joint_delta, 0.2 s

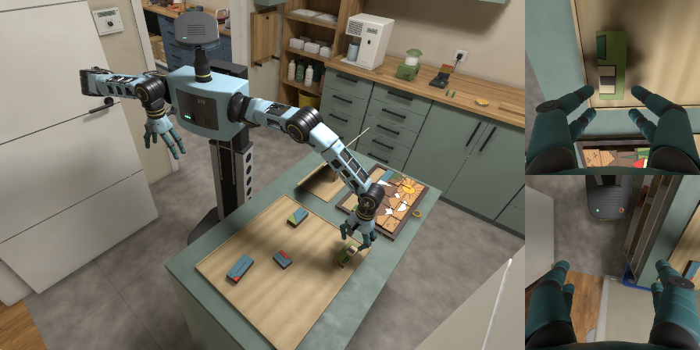R joints 111 14 -82 101 113 -98 1, 351 28 1168, -1 0 -100, 0 100 0, 112, tips 19 -66 131, 19 66 131, -19 66 131, -19 -66 131. L joints -48 123 -55 60 20 54 170, 224 738 931, 0 0 -100, -30 -95 0, 48, tips 19 32 131, 19 -32 131, -19 -32 131, -19 32 131. Torso joints 747. Base. Camera 942 716 1787, -67 -33 -66, -46 89 2

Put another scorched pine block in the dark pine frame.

R503498502505502500508500 L506496495500501500495501t500500500i500500500m500500500r500500500 B530492500
